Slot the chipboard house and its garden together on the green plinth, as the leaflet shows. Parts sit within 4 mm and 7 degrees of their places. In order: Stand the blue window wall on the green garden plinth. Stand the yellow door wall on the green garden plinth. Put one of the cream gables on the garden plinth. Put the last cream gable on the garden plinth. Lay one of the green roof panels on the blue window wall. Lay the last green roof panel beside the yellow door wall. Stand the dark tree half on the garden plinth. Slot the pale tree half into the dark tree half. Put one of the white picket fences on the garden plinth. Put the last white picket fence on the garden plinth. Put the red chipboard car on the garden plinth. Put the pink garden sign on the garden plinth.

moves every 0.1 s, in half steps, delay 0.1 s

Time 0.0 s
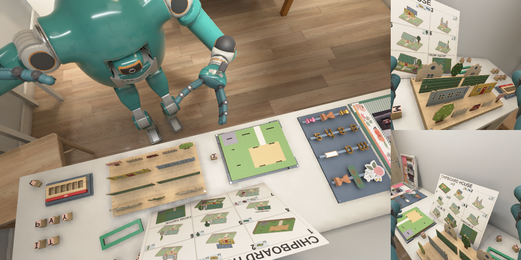C569 R417572288585510448448500415126t500425646i512574647m488574647e311614307 L500627314466509406410468530126t500575645i512426647m488426647e527677420

hold
R499492502 L500492500e505490504
R498478504498500499500e502484501 L499476502498500499500e513468510
R498460506e501470503 L499460502e517446516
R496448505498500499500e498454506 L499448502498500499500e517434516
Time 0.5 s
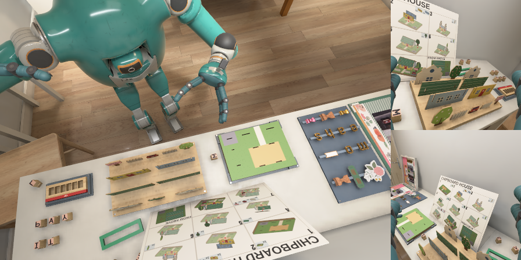C569 R417567289585509448448499415126t500425646i512574647m488574647e312610307 L500622315466508406410468530126t500575645i512426647m488426647e530671421

R496442505498500499500e496446509 L499440502e515430511
R498448504e495450511 L499448502500500500500e508436512
R499456502e494454515 L500454500e502440516
R499460502500500500500e491456518 L499458502e499440519
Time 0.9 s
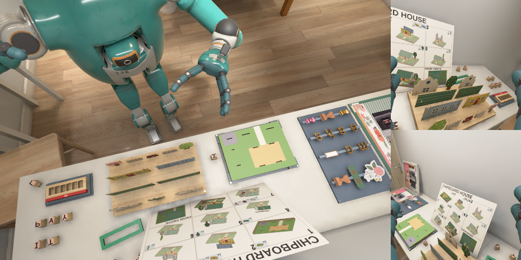C569 R416554290585508448448499415126t500425646i512574647m488574647e310598309 L500610315466507406410469530126t500575645i512426647m488426647e532656424

R500462500e490456520 L500462500e498440521
R502470496e492458520 L501472498e496442524
R504484491504500502500e491468522 L502488496502500501500e492448529
R505504487506500502500e497486512 L503506497504500502500e497466523
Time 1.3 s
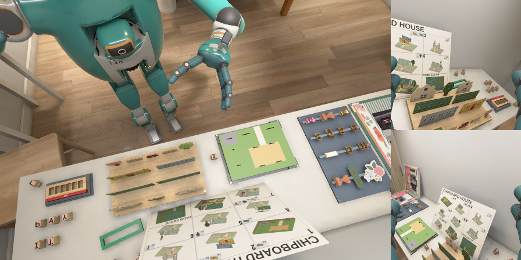C569 R417547290585508448448499414126t500425646i512574647m488574647e309589314 L500603315466507406410469530126t500575645i512426647m488426647e531643429

R505512489e502500501 L503512497504500502500e502488512
Re504506495 L501512498504500502500
hold
hold
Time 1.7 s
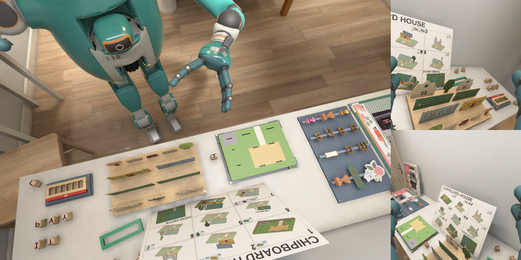C569 R417549288585510448448500415126t500425646i512574647m488574647e309590314 L500605314466509406410467530126t500575645i512426647m488426647e531642430

hold
L500496500 B500502500
B501506500
B502510500
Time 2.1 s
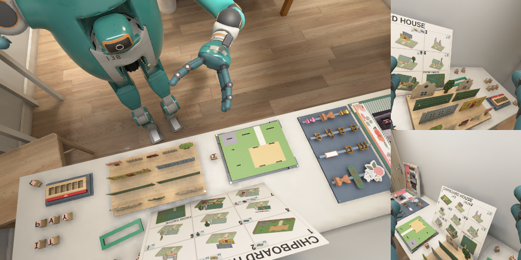C569 R418549289585510448448500415126t500425646i512574647m488574647e310590314 L501605315466509406410468530126t500575645i512426647m488426647e532642431

B503515500
B504520500
B505523501
B505527501
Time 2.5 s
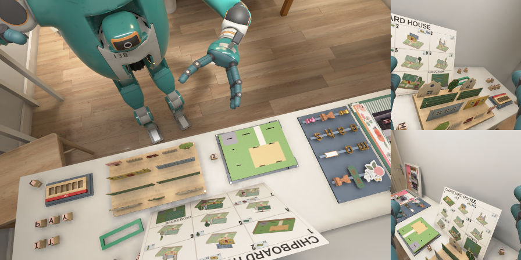C569 R425549291585510448448500415126t500425646i512574647m488574647e315590316 L507605317466509406410468530126t500575645i512426647m488426647e537642432

B505530501
B506532500
B507534500
B507536500
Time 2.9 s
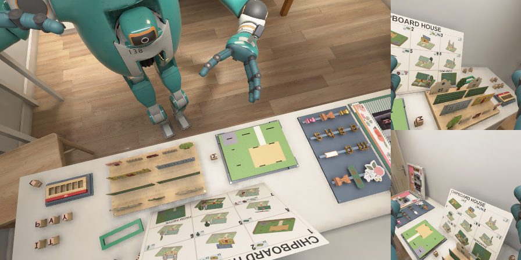C569 R440549296585510448448500414126t500425646i512574647m488574647e331590321 L522605322466509406410468530126t500575645i512426647m488426647e553642438

B507537501
R501498503 B507537501
B507536501
B507535501
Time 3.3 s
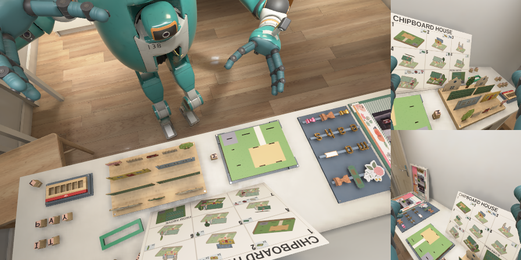C569 R454549301585510449448500414126t500425646i512574647m488574647e343590325 L537605327466509406410468529126t500575645i512426647m488426647e565642442

B506533500
B506531500
B506529500
B505526501
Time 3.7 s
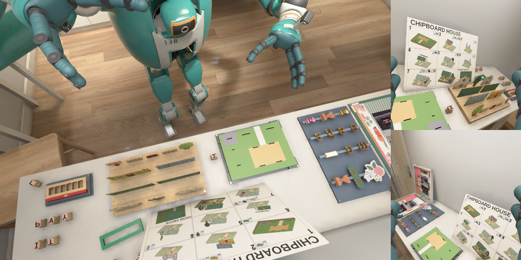C569 R470549306585510449448500414126t500425646i512574647m488574647e361590331 L552605332466509406410468529126t500575645i512426647m488426647e583642448

B504522501
B503517500
B502513500
B502509500
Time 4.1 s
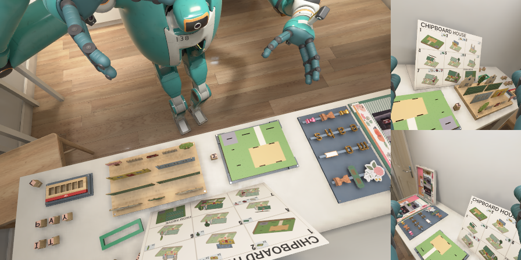C569 R477549308585510449449500414126t500425646i512574647m488574647e368590333 L560605335466509406410468529126t500575645i512426647m488426647e589642451

hold
hold
hold
hold
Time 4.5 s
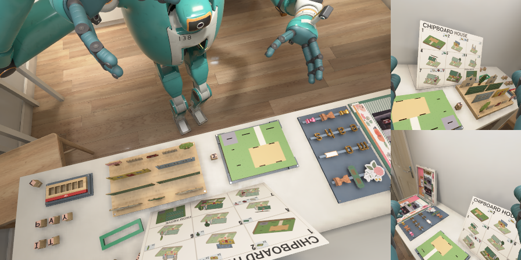C569 R478549309585510449449500414126t500425646i512574647m488574647e370590333 L561605335466509406410468529126t500575645i512426647m488426647e591642451

hold
hold
hold
hold
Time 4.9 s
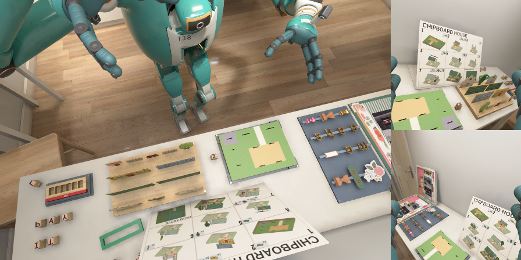C569 R478549309585510449449500414126t500425646i512574647m488574647e370590333 L561605335466509406410468529126t500575645i512426647m488426647e591642451

E496503
E481515
E461531
E451539
E460531
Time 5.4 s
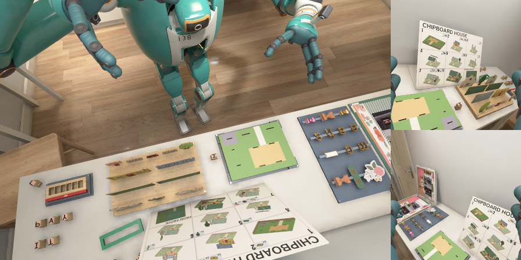C569 R478549309585510449449500414126t500425646i512574647m488574647e370590333 L561605335466509406410468529126t500575645i512426647m488426647e591642451

hold
hold
hold
hold
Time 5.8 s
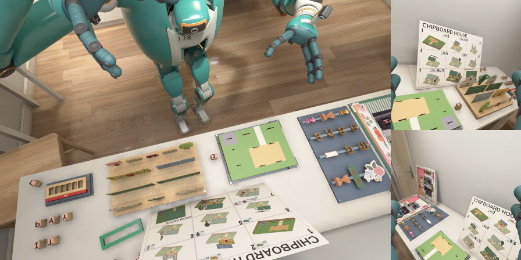C569 R478549309585510449449500414126t500425646i512574647m488574647e370590333 L561605335466509406410468529126t500575645i512426647m488426647e591642451

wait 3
L498500500500500502500
L494498501501502506500
L487494504502506513500e504496501
L483490505502508521500e506494503
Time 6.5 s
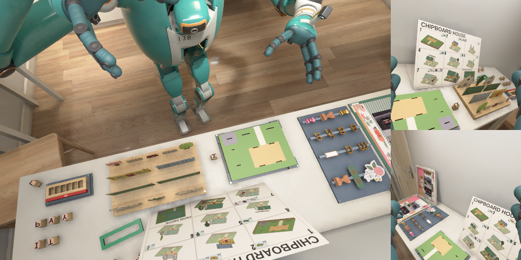C569 R478549309585510449449500414126t500425646i512574647m488574647e370590333 L560604335465508407412464530126t500575645i512426647m488426647e591642451

L477488506503510529500e506494503
L470484506505514538500e506494503
L468480510507516546500e506494503
L469476512510518553500e507492505
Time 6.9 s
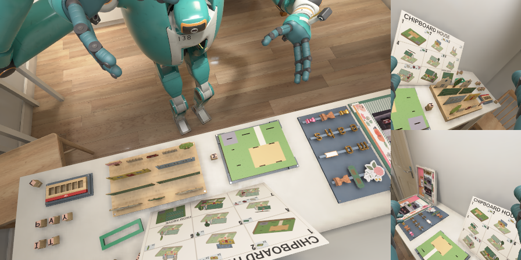C569 R478549309585510449449500414126t500425646i512574647m488574647e370589333 L553600337455499411429439537126t500575645i512426647m488426647e593640452

L471474513513518561500e507492505
L473468513515520568500e507492505
L479468512519522573500e507490505
L488468510523522580500e509490506
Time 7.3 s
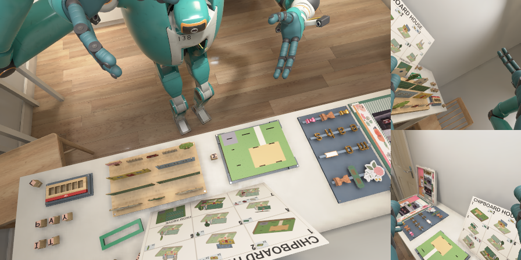C569 R478549309585510449449500414126t500425646i512574647m488574647e370589333 L547593340446483418475410535126t500575645i512426647m488426647e594638453

L498468508528522585500e509490506
L508472502532520588500e509490506
L517476495535520592500e507488505
L528486491539518595500e507488507
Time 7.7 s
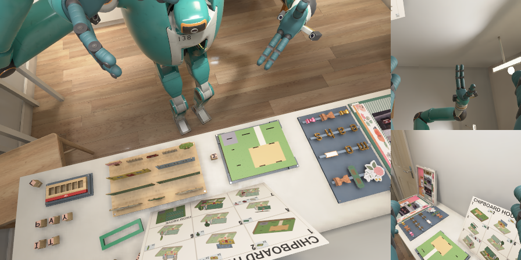C569 R478549309585510449449500414126t500425646i512574647m488574647e370590333 L548587341449468420534407515126t500575645i512426647m488426647e596636454

L538498485541516595500e509488508
L543514478544514598500
L548528473546512599500
L550540473547508597500
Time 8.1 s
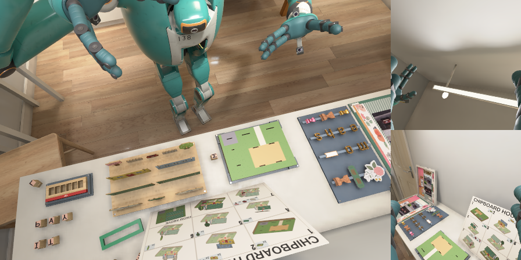C569 R478549309585510449449500414126t500425646i512574647m488574647e370590333 L557588337466463413588455485126t500575645i512426647m488426647e598633455

L550556475549504595500
L545570476549500593500
L540582481550498589500
L535588486549494583500
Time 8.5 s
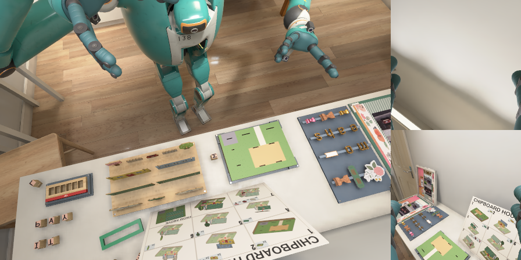C569 R478549309585510449449500414126t500425646i512574647m488574647e370590333 L568602331486480403593532480126t500575645i512426647m488426647e600631457

L527592495548490579500
L522596502545488574500e509486506
L515594509544488566500e509484506
L510588514542486559500e507484503
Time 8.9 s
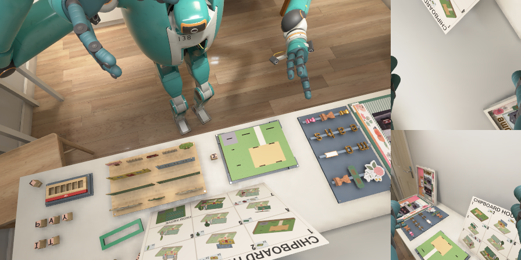C569 R478549309585510449449500414126t500425646i512574647m488574647e370590333 L574626331497514401553584510126t500575645i512426647m488426647e602627459

L504578519539486552500
L502572523534486543500
L500560522530488536500
L498550520525490531500
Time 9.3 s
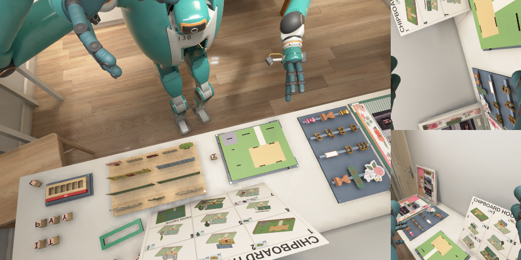C569 R478549309585510449449500414126t500425646i512574647m488574647e370590333 L575641335498536407523591535126t500575645i512426647m488426647e602626460

L497538518520490522500e506490499
L497528514515492515500e506490499
L498514508508496510500e502496498
hold
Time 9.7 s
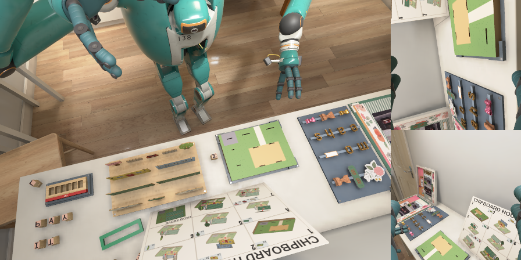C569 R478549309585510449449500414126t500425646i512574647m488574647e370590333 L574649339497548412505588548126t500575645i512426647m488426647e603624460

L500502500
hold
hold
R500516490501500504500t500502500i500498500m500498500 L511508496509496506500t500497500i500503500m500503500
R500532480502502511500t500511500i500489500m500489500 L522516492518490514500t500489500i500511500m500511500
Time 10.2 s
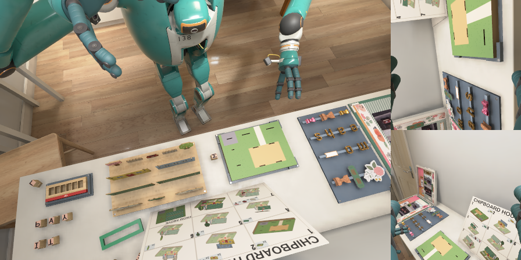C569 R478549309585510449449500414126t500425646i512574647m488574647e370590333 L575649339497549413504587549126t500575645i512426647m488426647e604624459

R498554469502502519500t500512500i500488500m500488500 L526520491523488519500t500488500i500512500m500512500
R497572461501500525500t500510499i500489499m500489499 L526520493524488523500t500493501i500501500m500501500
R496584456503498527500t500507499i500490499m500490499 L522520492524488525500t500488502i500509502m500509502
R498588457505496529500t500506500i500489500m500489500 L520518494521490527500t500500499i500503500m500503500
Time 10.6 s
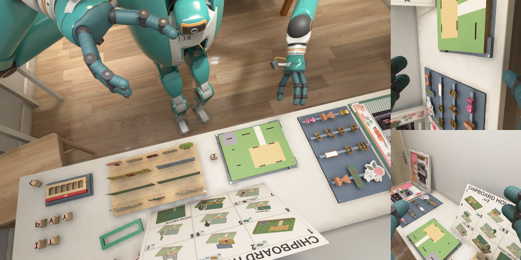C569 R478563301582524449449493414105t500438646i512560647m488560647e368592335 L580654337496563422486577563112t500564646i512435647m488435647e606620454

R498592459504494531500t500506500i500488500m500488500 L515516495521494528500t500501499i500503499m500503499
R499592463504492531500t500506500i500487500m500487500 L513514494519496530500t500503499i500499499m500499499
R498594467505488529500t500508500i500488500m500488500 L511512494516496532500t500484501i500511501m500511501
R497594471505486529500t500508500i500495500m500495500 L507510495514498531500t500499500i500500499m500500499
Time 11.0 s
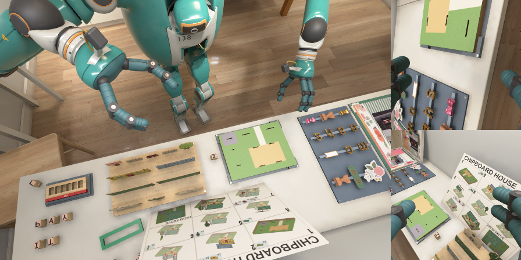C569 R478584292577544454456485411083t500445646i512545647m488545647e368592336 L583658336484571432467561572105t500562646i512439647m488440647e607617449

R499596473505484527500t500509500i500495500m500495500 L505506495512500533500i500498499m500498499
R498594477505480527500t500509500i500496500m500496500 L503504494510500534500
R498596479507478528500t500509500 L503502494508500534500
R497596483507478526500t500505500i500493500m500493500 L501498494506502534500i500499500
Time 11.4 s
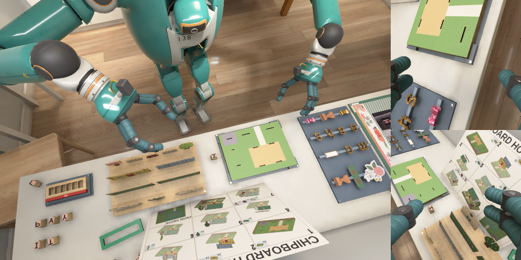C569 R477605287571562467473481406066t500456646i512539647m488539647e371595333 L584659335466571438453545576103t500561646i512440646m488440646e606618446

R499594485506476523500t500502500i500499500m500499500 L500496492501502535500
R498594489506474523500t500508499i500494499m500494499 L500494492499502536500
R498592491506472522500t500502500i500502500m500502500 L501494494497502536500
R497588495506472520500 L502490492496502534500
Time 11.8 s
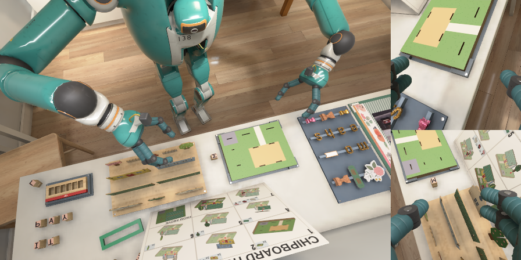C569 R477627284563575483495482402055t500463645i512535646m488535646e377602329 L584658333447559439444530578104t500561646i512439646m488440646e604624443

R496584497507472518500 L502488492494502533500
R498576500507474516500 L502486492491502535500
R498556500506480511500t500499500 L503486493489502535500
R498534500503488507500 L505486493488500532500
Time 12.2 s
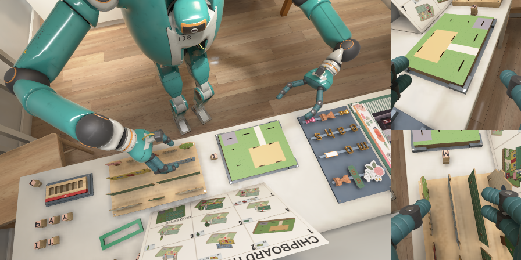C569 R476645284555583500517489402059t500462646i512537647m488537647e383609326 L584655332433540437439519577104t500561646i512439646m488440646e600630439

R498516500502494502500 L505486493488500532500
L507484493486500532500
L507482493484498531500
L509484494484498531500
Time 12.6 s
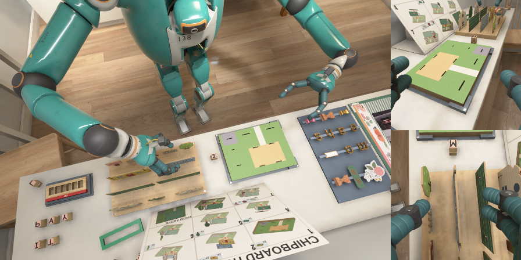C569 R476648284554584503521490403059t500461646i512538647m488538647e384609326 L585651330426519435436512576104t500561646i512439646m488440646e596634436

L511484496482496531500
L513482494482496529500
L511486496483496525500
L509488496486496520500
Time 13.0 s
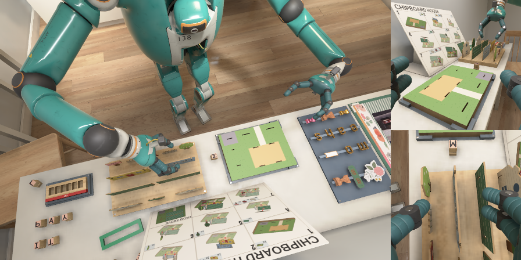C569 R476648284554584503521490403060t500461646i512538647m488538647e384609326 L587646329427490432431506573104t500561646i512439646m488440646e590640431

L506494499492496511500
L502496500497498504500
L500500500
hold
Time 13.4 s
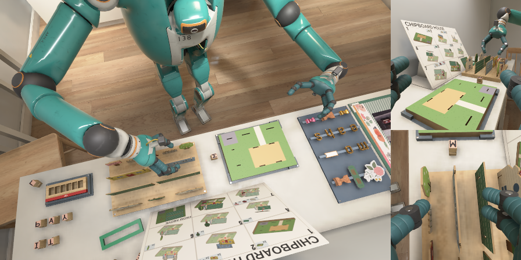C569 R476648284554584503521490403060t500461646i512538647m488538647e384609326 L588645329430481431429505571104t500561646i512439646m488440646e588641430

R500504500t500504500i500496500m500496500
R499516496t500512500i500488500m500488500
R499528494t500512500i500488500m500488500
R499534494t500512500i500488500m500488500
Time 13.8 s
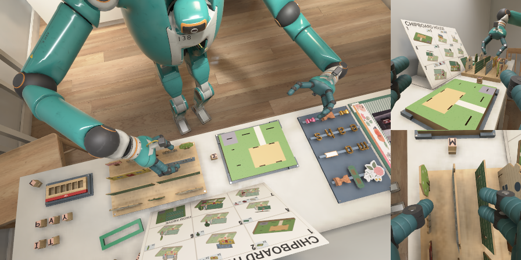C569 R476650284554584503521490403047t500468646i512531647m488531647e384610326 L588645329430481431430505571104t500561646i512439646m488440646e588641430

R499534496t500512500i500488500m500488500
R500530498t500504499i500497499m500497499
R500526500t500514495i500489497m500489497
R498522500t500503500i500498500m500498500
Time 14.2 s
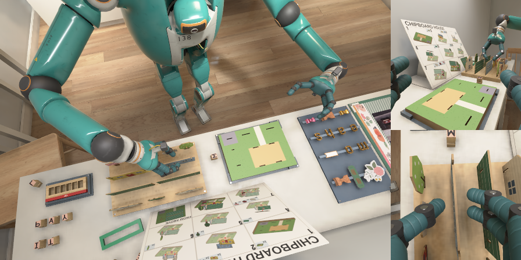C569 R476657283554584503521490403022t500481644i512520646m488520646e385614327 L588645329430481431430505571104t500561646i512439646m488440646e588641430

R498520500t500512497i500491498m500491498
R500518500t500498502i500500501m500500501
R502516500t500506499i500495499m500495499
R502516500t500514494i500488496m500488496
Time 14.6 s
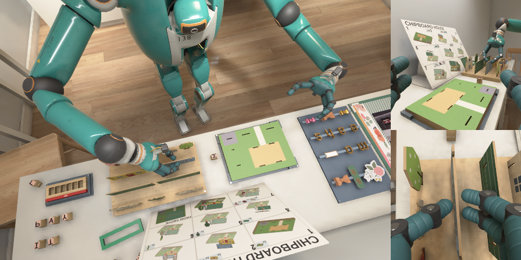C569 R476662283554584503521490403011t500487644i512515645m488515645e385616328 L588645329430481431430505571104t500561646i512439646m488440646e588641430

R500514500t500496501i500501501m500501501
R498508500i500505502m500505502
R498506502t500488504i500507503m500508503
Rt500495502i500504501m500504501
